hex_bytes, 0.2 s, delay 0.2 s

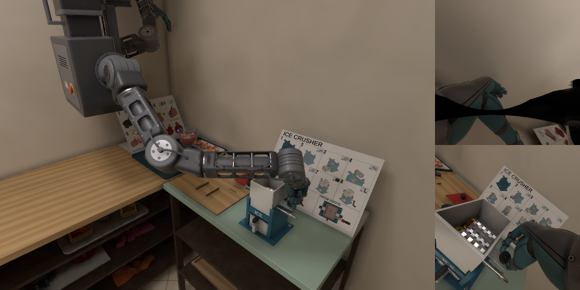R 251 532 691, 0 100 0, 61 0 79, 0, tips 1 36 124, 28 59 125, 7 44 70, -10 41 62. L -339 7 1668, 0 100 0, -77 0 -63, 96, tips 15 12 123, 21 -106 124, 4 -106 125, -13 -107 122. Base. Camera 1551, 0 42 91, 100 0 0

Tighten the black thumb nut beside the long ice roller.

800800800800800800FFF8227F97ED7DA80A7FB800800800800800800800800800800800800000800800800800800800800800800800800800800800800
